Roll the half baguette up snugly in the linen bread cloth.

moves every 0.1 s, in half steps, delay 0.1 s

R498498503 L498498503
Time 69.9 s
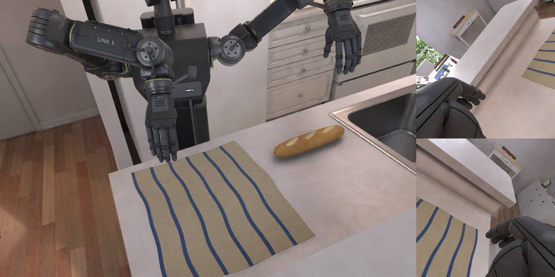C537 R474606394500600500508500400081t513490603i518589604m503590605r489590602l476588586e401553444 L576583438500600500492500600081t513510603i518411604m503410605r489410602l476412586e576561533

B497498505
B491492519
R497498505 B483484538
B475476554
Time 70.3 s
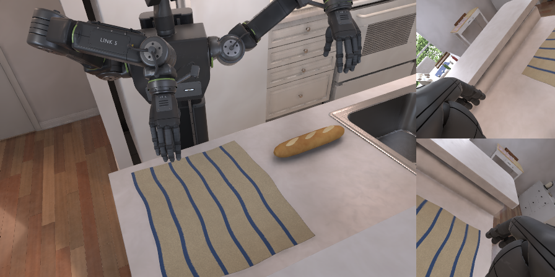C537 R477607396500600501511501401081t513490603i518589604m503590605r489590602l476588586e401553445 L577584443500600501488499599081t513510603i518411604m503410605r489410602l476412586e575561536

B470472563
B469470566
B471472563
B476477553
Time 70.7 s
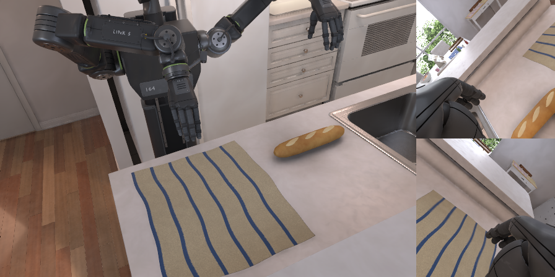C537 R486606413500600500529500404081t513490603i518589604m503590605r489590602l476588586e404553446 L576583478500600500471500596081t513510603i518411604m503410605r489410602l476412586e560561566

B483485537
B492493518
hold
hold
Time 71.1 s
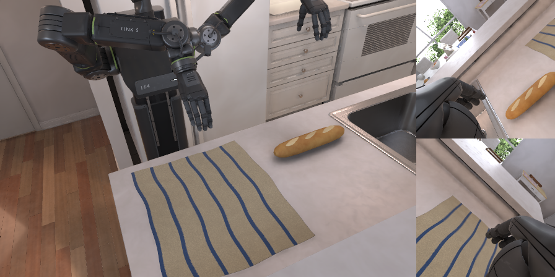C537 R491606421500600500537500407081t513490603i518589604m503590605r489590602l476588586e406553447 L574583493500600500463500593081t513510603i518411604m503410605r489410602l476412586e547561583

L499500497
hold
hold
hold
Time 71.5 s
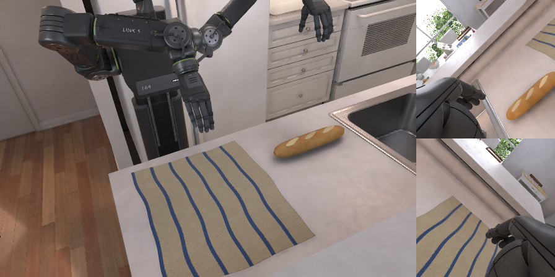C537 R491606420500600500537500407081t513490603i518589604m503590605r489590602l476588586e406553447 L575583492500600500463500593081t513510603i518411604m503410605r489410602l476412586e547561583

hold
hold
hold
hold
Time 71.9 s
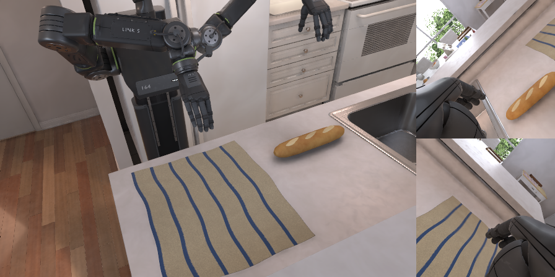C537 R491606420500600500537500407081t513490603i518589604m503590605r489590602l476588586e406553447 L575583492500600500463500593081t513510603i518411604m503410605r489410602l476412586e547561583

hold
R483502503 L497520493493500503500
R470506501 L503548482484498506500
R451512500 L507580468473496511500
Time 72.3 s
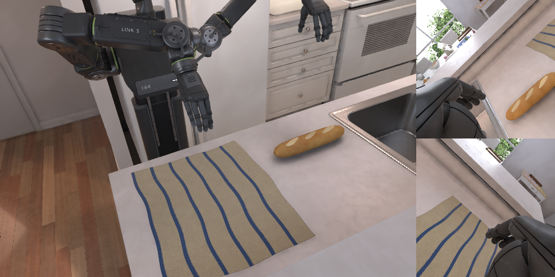C537 R490607420500600500537500407081t513490603i518589604m503590605r489590602l476588586e406553447 L575585492499600499463501593081t513510603i518411604m503410605r489410602l476412586e548561583

R438516501 L508602460466496513500e526562515
R427518503 L507616454463496515500
R423518503 L505622450463496515500
R416520503e425504499 L501622445465496515500
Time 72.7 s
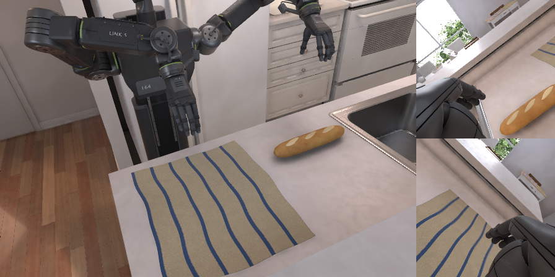C537 R481609420500600500537500407081t513490603i518589604m503590605r489590602l476588586e398553446 L577600485492598481460514591081t513510603i518411604m503410605r489410602l476412586e551570586

R411522502e420506503 L499618438472496512500
R398526503e407512504 L491608426487498505500
R390528502e398520507 L481592414504500498500
R397526502 L474564414518502491500
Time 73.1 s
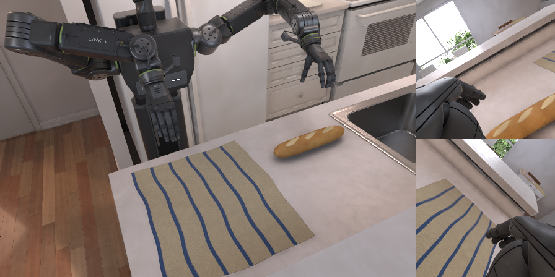C537 R465613421500600500537500407081t513490603i518589604m503590605r489590602l476588586e381555446 L576620472487594470458523588081t513510603i518411604m503410605r489410602l476412586e559580580

R408524502 L476538422526502487500e568686391
R420520503 L483520437530498484500e548728363
R426520505 L482510441533498484500e529694342
R432516504 L477504442535498485500e515608352
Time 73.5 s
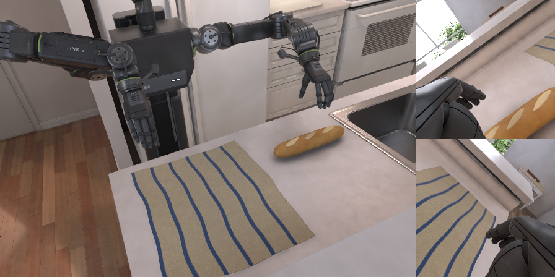C537 R452617421500600500537500407081t513490603i518589604m503590605r489590602l476588586e367559448 L573626461493599484460512591081t513510603i518411604m503410605r490410602l476412586e568609562

R438514501 L470498445532502486500e510522380
R453510501 L475496459524502487500e508476425
R472506502 Le505474462
R488502504500500500500 L496498495506500495500
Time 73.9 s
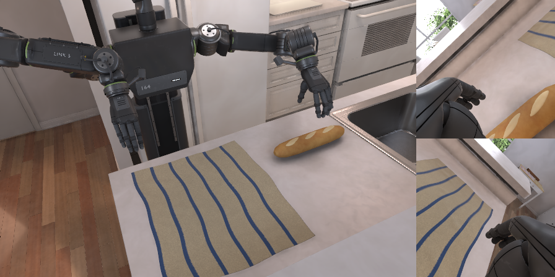C537 R444619420500600500537500407081t513490603i518589604m503590605r489590602l476588586e360562450 L570627454499600499461501592081t513510603i518411604m503410605r490410602l476412586e569611546

hold
hold
hold
hold
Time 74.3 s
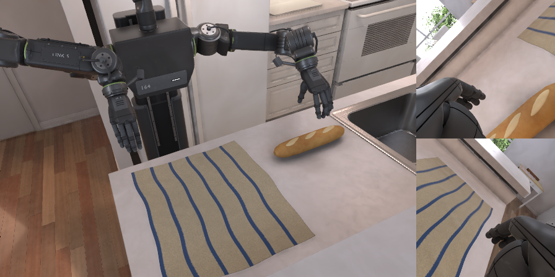C537 R444619421500600500537500407081t513490603i518589604m503590605r489590602l476588586e359562450 L570627454500600500461500592081t513510603i518411604m503410605r490410602l476412586e569610546

hold
R496498502 L496496502
L495496504
R496498502
hold
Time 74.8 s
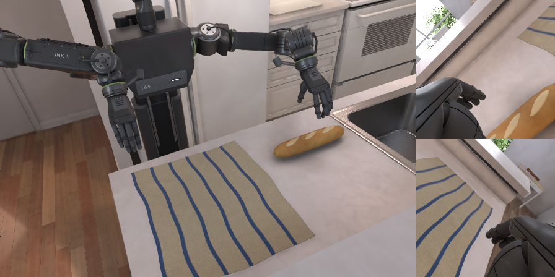C537 R443619421500600500537500407081t513490603i518589604m503590605r489590602l476588586e359562450 L570627454500600500461500592081t513510603i518411604m503410605r490410602l476412586e569610546

hold
L501522491e501494498
L504548481t500499500i500501500r500501500e501494498
L504574473m500501500e500502493
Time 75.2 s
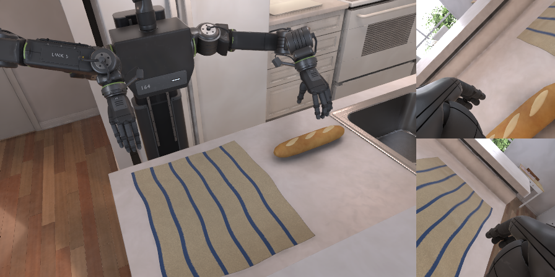C537 R443619421500600500537500407081t513490603i518589604m503590605r489590602l476588586e359563450 L570629453500600500461500592081t513510603i518411604m503410605r490410602l476412586e569609546

L504588473t500498501i500502501m500503500r500502500l500502501
L502592480r500502500
L502588487t500497501i500503501m500503500r500503500l500502501
L499580494
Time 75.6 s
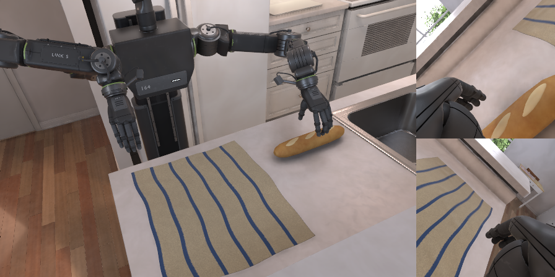C537 R443619421500600500537500407081t513490603i518589604m503590605r489590602l476588586e359563450 L571641449500600500461500592081t513508604i518413605m503413605r490412602l476414587e569611545

L498572499l500501501
L497550501
hold
hold
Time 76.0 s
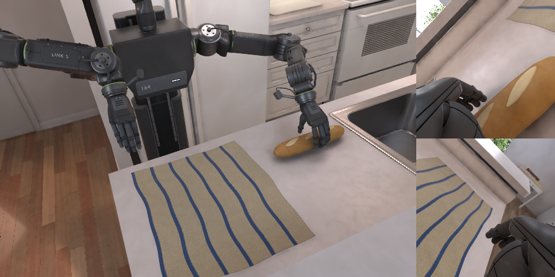C537 R443619421500600500537500407081t513490603i518589604m503590605r489590602l476588586e359563450 L571652449500600500461500592079t513507604i518415605m503414605r490414602l476415587e569614545

Lt500497500i500502500m500503500r500503500l500502501
Lt500491500i500508500m500508500r500508500l500506503
Lt500488500i500511500m500512500r500512500l500509504
Lt500489500i500510500m500512500r500512500l500509503
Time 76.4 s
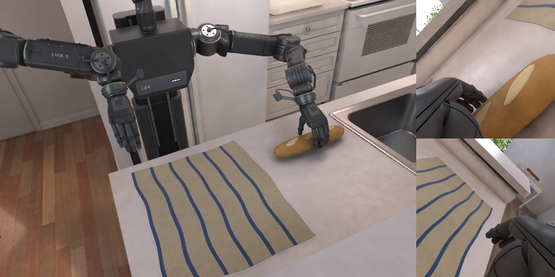C537 R443619421500600500537500407081t513490603i518589604m503590605r489590602l476588586e359563450 L571653449500600500461500592068t513501605i518421606m503419605r490419602l476419589e569614546

Lt500489500i500498500m500512500r500512500l501511502
Lt500497500i500501500m500499500r500503500l500504500
Lt500489500i500504500m500500499
Lt500481499i500509500m500501500r500501500
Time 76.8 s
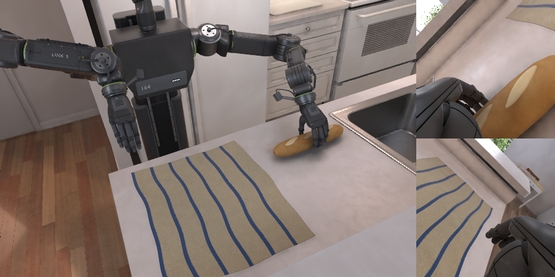C537 R443619421500600500537500407081t513490603i518589604m503590605r489590602l476588586e359563450 L571653449500600500461500592057t513495605i518426606m503426605r489428602l477429592e569614546

L499496502i500508500m500504500
L499478502t500482498i500510500m500506500l500501500
L499456502m500507499
L499430502
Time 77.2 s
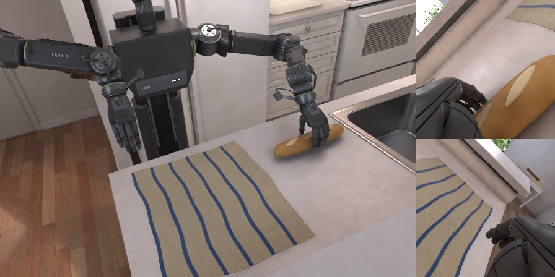C537 R443619421500600500537500407081t513490603i518589604m503590605r489590602l476588586e359563450 L571652449500600500461500592054t513492605i518426606m503426605r489427602l477429591e569614546

L498414503l500501500
L496416502
L497428501
L497452501
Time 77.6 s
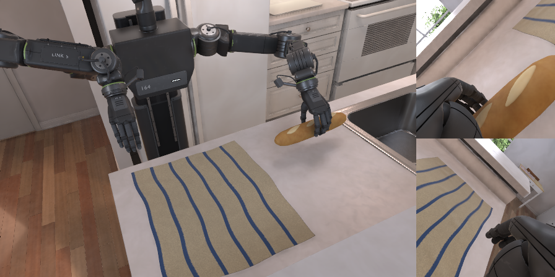C537 R443619421500600500537500407081t513490603i518589604m503590605r489590602l476588586e359563450 L571639449500600500461500592053t513492605i518426606m503426605r489427602l477430591e569612545

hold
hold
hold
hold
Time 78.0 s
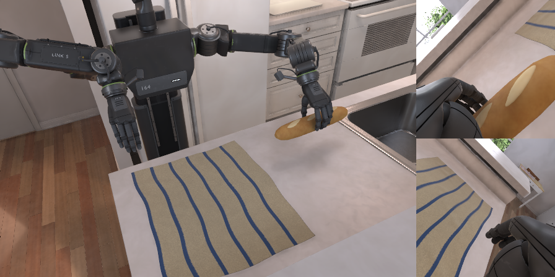C537 R443619421500600500537500407081t513490603i518589604m503590605r489590602l476588586e359563450 L571635449500600500461500592053t513492605i518426606m503426605r489427602l477430591e569611543

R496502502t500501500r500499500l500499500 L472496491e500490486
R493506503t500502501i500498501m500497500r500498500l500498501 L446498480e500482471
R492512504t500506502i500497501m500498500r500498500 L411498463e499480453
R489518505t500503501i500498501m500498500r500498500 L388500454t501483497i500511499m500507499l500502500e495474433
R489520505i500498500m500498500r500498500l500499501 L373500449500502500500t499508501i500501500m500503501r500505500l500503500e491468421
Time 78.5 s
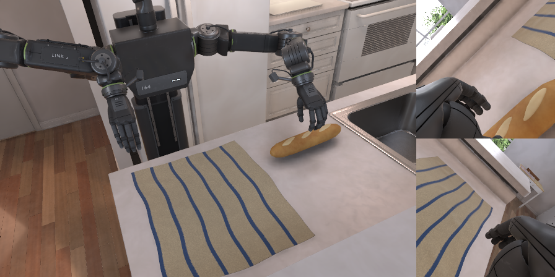C537 R443620421500600500537500407081t513492604i518587605m503588605r490588602l476586586e359563450 L565635446500600500461500592034t513479604i518434606m503431605r489429602l477430591e569609540

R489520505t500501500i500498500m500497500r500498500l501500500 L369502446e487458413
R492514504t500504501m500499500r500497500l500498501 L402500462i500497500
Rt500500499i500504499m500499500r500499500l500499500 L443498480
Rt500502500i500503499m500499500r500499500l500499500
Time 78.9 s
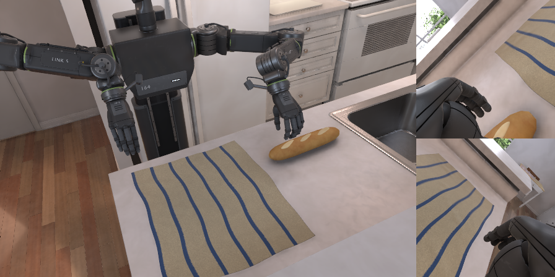C537 R441623421500600500537500407076t513495605i517582606m503585605r490585602l477585588e358565450 L546636438500600500462500592038t512486604i518435606m503434605r489434602l477433591e568603528

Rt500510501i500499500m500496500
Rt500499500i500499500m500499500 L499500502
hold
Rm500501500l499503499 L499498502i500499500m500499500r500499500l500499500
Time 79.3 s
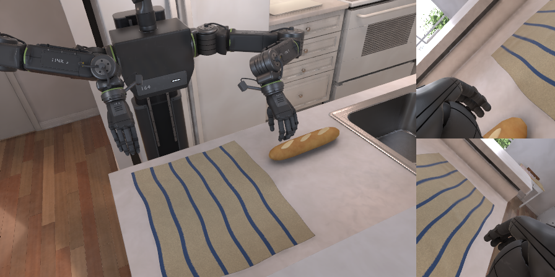C537 R441623421500600500537500407072t513499605i517583606m503583605r490585602l478581589e358565450 L543636437500600500462500592040t512487604i518435605m503434605r489434602l476433591e567603526

L510498507t500506500i500494500m500494500r500494500l500493500
L524498514t500512500i500488500m500488500r500488500l501491500e506486519
L538498519500498500500t501517500i500484500m500484500r500485500l501489498e508486527
L546498522t501518499i500484500m500482500r500485500l500489496e507488532
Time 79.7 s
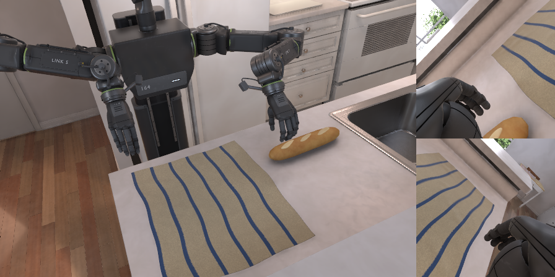C537 R441623421500600500537500407076t513495605i518584606m503584605r490585602l477584588e358565450 L545636438500600500462500592056t512495605i518426605m503426606r489426603l477424591e568601529

L548498521500496500500t501513498i500489499r500487500l500491496e507496532
L548498521i500493499l499493496e506498533
L548500521l500496498e506500531
L550500522500498500500l500497498e506500531
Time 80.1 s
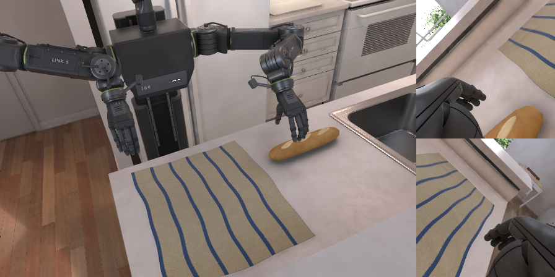C537 R441623421500600500537500407076t513495605i518584606m503584605r490585602l477584588e358565450 L552636440500600500460500592081t513510603i518412605m503411606r489411603l477415587e569601533

L549500524e503502531
L549498524500498500500e504500529
L547498523500498500500e502500528
L547498520l499498499
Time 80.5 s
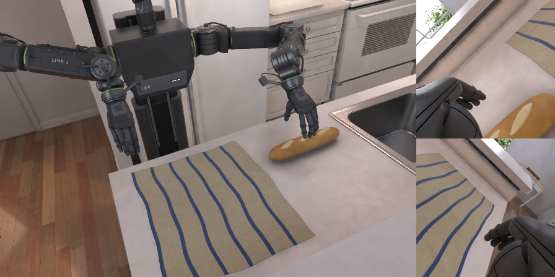C537 R441623421500600500537500407076t513495605i518584606m503584605r490585602l477584588e358565450 L560636444500600500460500592081t513511603i518412605m503411606r489410603l477414587e570601538

L535498517500498500500
hold
L508498506
hold
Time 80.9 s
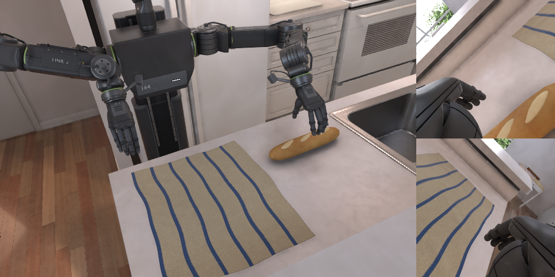C537 R441623421500600500537500407076t513495605i518584606m503584605r490585602l477584588e358565450 L566636447500600500459500591081t513511603i518412605m503411606r489410603l476412586e570601542

hold
hold
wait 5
L501522498i500499500
L501544496t499498501i500501500m500502499r500503500l500502501
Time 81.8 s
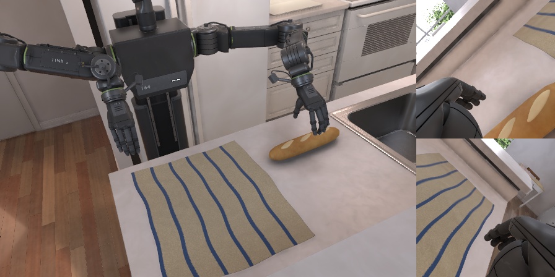C537 R441623421500600500537500407076t513495605i518584606m503584605r490585602l477584588e358565450 L566636447500600500458500591081t513511603i518412605m503411606r489410603l476412586e570601542

L502568494
L499578497t500496502i500503501m500502500
L500578500t500497501m500502500r500502499l500501501
L499570502
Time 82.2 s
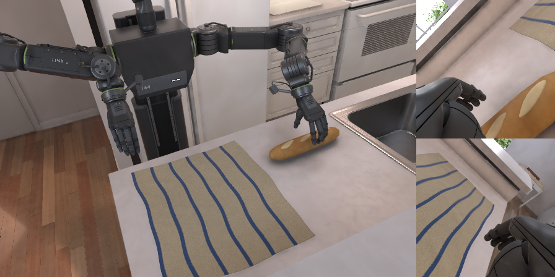C537 R441623421500600500537500407076t513495605i518584606m503584605r490585602l477584588e358565450 L567648446500600500458500591081t513507604i518414605m503413605r489413602l476414587e570604542

L498548503r500501500
hold
hold
L499502502t500498500i500501500m500504500r500503500l500502501
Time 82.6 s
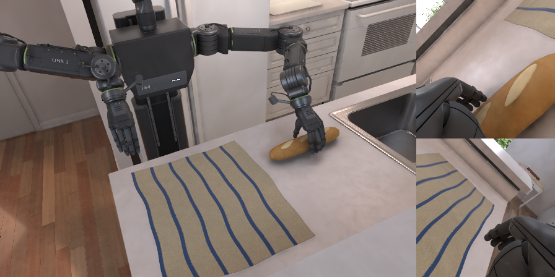C537 R441623421500600500537500407076t513495605i518584606m503584605r490585602l477584588e358565450 L567654446500600500458500591079t513507604i518415606m503414605r489414602l476415587e570606542

Lt500492500i500507500m500509500r500508500l500506503
Lt500488500i500511500m500513500r500511500l501509504
Lt500489499i500510499m500513500r500511500l501509503
Lt500490499i500510499m500512500r500511500l500511502
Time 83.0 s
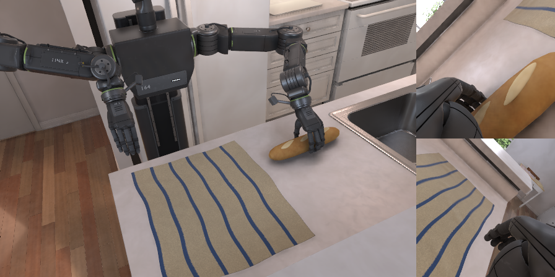C537 R441623421500600500537500407076t513495605i518584606m503584605r490585602l477584588e358565450 L567654446500600500458500591057t513496605i518426606m503427605r490425602l477424591e570606542

Lt500499500i500499500m500500501r500505500l500505500
Lt500491501i500500501m500499500r500500499
Lt500483500i500503501m500500499r500500499l500499500
L499494502t500480499i500508500m500504499r500502500
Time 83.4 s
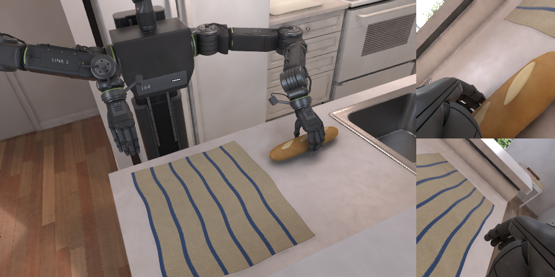C537 R441623421500600500537500407076t513495605i518584606m503584605r490585602l477584588e358565450 L567654446500600500459500591055t514494605i518426606m503427606r489427602l477429591e570606542

L499476502t500484498m500506499r500504500
L499454502t500484498i500510499m500508499l500502500
L497430501r501505500
L496416502
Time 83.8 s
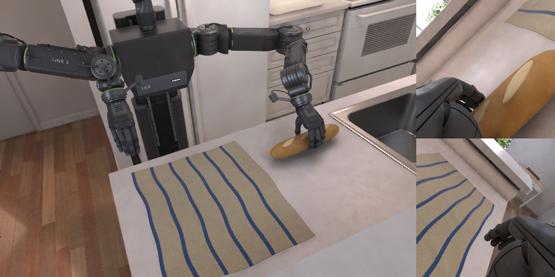C537 R442623421500600500537500407076t513495605i518584606m503584605r490585602l477584588e358565450 L567649446500600500458500591052t514492605i518428605m503428605r489428602l477430592e570605542

L497416501t499483498e502474494
L496428502
L499452502
L499474502
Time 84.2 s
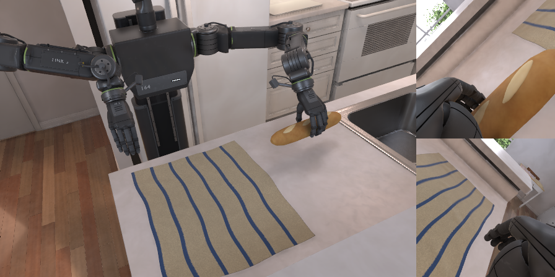C537 R441623421500600500537500407076t513495605i518584606m503584605r490585602l477584588e358565450 L567638446500600500458500591051t514492605i518428605m503429605r490428602l477430592e570602542

hold
hold
hold
R496502502t500502500i500498500m500497500r500497500l500498501 L471498490
R496506502t500508500i500493500m500492500r500492500l500493503 L440498478500502500500
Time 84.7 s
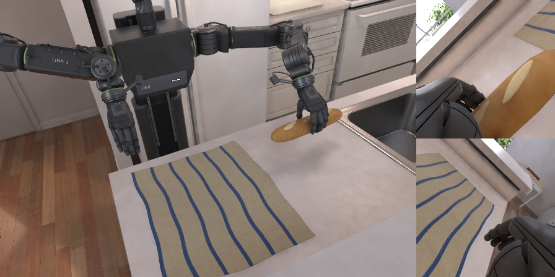C537 R441623421500600500537500407076t513495605i518584606m503584605r490585602l477584588e358565450 L567636446500600500458500591051t514492605i518428605m503429605r490428602l477430592e570601541

R493510503t500511500i500489500m500488500r500488500l500490504 L404498463500504500500
R493514503t500503500i500501500m500499500r500495500l500496502 L380498451500506500500
R492514504t500516500i500493500m500496500r500496500l500497501e501506498 L365500446500506500500e483488408
R492516504t500501500i500498500m500499500r500499500e499508497 L357500443500506500500e474468400
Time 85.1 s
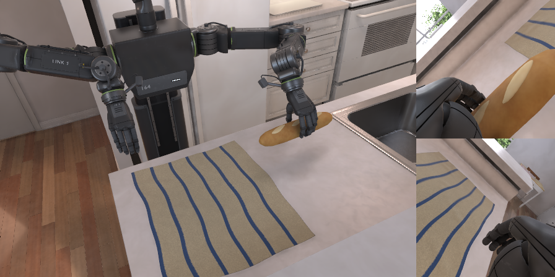C537 R441625421500600500537500407059t513504605i517576606m503575605r490574602l476576592e357565450 L556637441500600500460500592051t514492605i518428605m503429605r490428602l477430592e569601534

R492514504i500499499m500497500l500499500 L356500444500506500500e465446393
R492514504t500494499i500501499r500501500l500502499 L356498444498506499500e456436392
R492514504r500501500 L358500446498506499500e444428391
R493516503t500498500i500501500m500501500r500502500l500504499 L359500444e436434392
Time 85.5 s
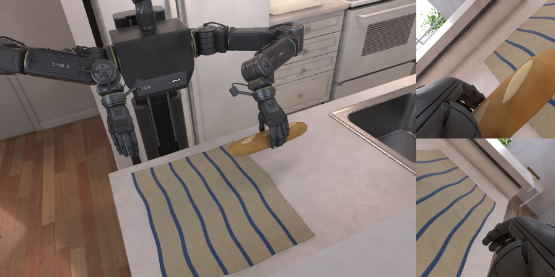C537 R440627422500600500537500407056t513506605i517575605m503574605r490574602l477573592e357567450 L533637431500600500463499593051t514492605i518428605m503429605r490428602l477430592e565595518

R493516503i500501500 L359500444500506500500e422438391
R493516503500502500500t500498500i500502500m500502500r500502500l499504499 L359500444e413448394
R495516504i500501500r500501500 L359500444500506500500e405460398
R494514505t500500499i500499500m500501500r500499500l500501500 L362502446e398462405
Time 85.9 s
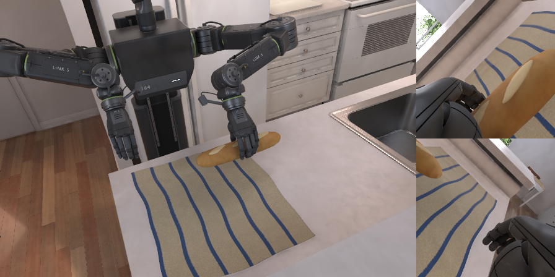C537 R439630422500600500537500407059t513504605i517575605m503575605r490576602l477576591e356568449 L511637422500600501466500594051t514492605i518428605m503429605r490428602l477430592e553585501

R495514504t500501500m500499500r500499500 L379514453497506501500e406476421
R495514504t500503500i500497500m500497500r500498500l500497501 L403532465
R498514503t500505500m500499500r500497500 L437552478
R499514504t500512500i500494500m500497500r500495500l500495501 L465566488
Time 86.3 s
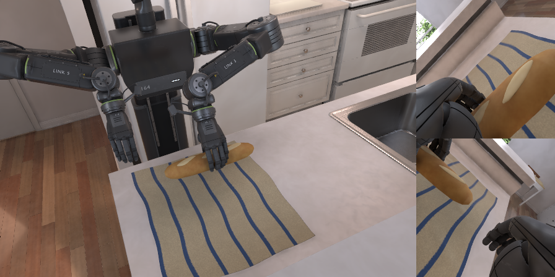C537 R438633422500600500536500407058t513504604i517574605m503574605r490575602l477577591e356569449 L492640414500600500468500595051t514492605i518428605m503429605r490428602l477430592e539580487

R502512504t500503500i500496500m500496500 L488572496
R502510504t501511500i500493500m500495500 L497570501t498487499i500505500m501504500r500503500
Rt500497500i501500500m500498500 L501550503t499496500i500502500m500501500r500501500
Ri500501500 Lt500501500i500499500m500499500r500499500l500499500
